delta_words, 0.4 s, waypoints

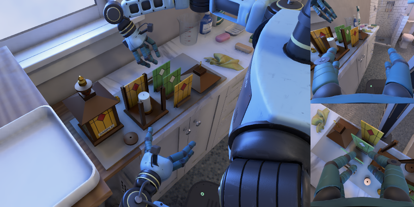R -39 505 685, 55 83 -12, -25 2 -97, 26, tips 19 -21 131, 19 21 131, -19 21 131, -19 -21 131. L 12 549 335, 39 24 89, 91 0 -40, 112, tips 19 66 131, 19 -66 131, -19 -66 131, -19 66 131. Base. Camera 700, -4 74 67, 100 6 0

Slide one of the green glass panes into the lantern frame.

R right 18 down 2 away 17 ccw 28 open 1t500499500i500501500m500501500r500500500 L right 0 tipaway 0 B500500500
